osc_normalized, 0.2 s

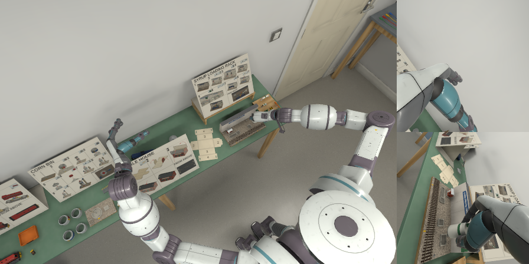R 624 -434 973, 40 -29 -87, 68 73 8, 18, tips 21 31 153, 23 84 154, 9 56 79. L 790 282 1524, 38 -92 -10, -91 -39 15, 119, tips 21 14 152, 30 -130 154, 6 -130 154. Base. Camera 257 333 2392, 35 -26 -90, -65 -76 -4

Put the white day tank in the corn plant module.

[0.033, -0.082, -0.112, -0.004, -0.003, 0.006, 0.95, 0.006, 0.006, 0.001, 0.000, 0.000, 0.000, 0.000, 0.000, 0.000, 0.000, 0.000, 0.000, 0.000, 0.000, 0.000, -1.00, 0.000, 0.000, 0.000, 0.000, 0.000, 0.000, 0.000, 0.000, 0.000, 0.000, 0.000, 0.000]
